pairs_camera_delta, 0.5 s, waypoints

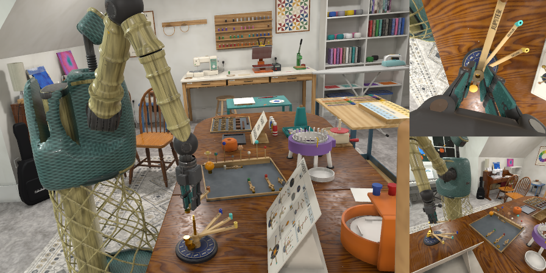R -48 243 1228, 8 94 32, 88 9 -47, 21. Base. Camera 1560, -8 -94 -32

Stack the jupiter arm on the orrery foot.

position x=+4 y=+13 z=-31 grip=-20 | base forward=+0 left=+0 turn_left=+0.0
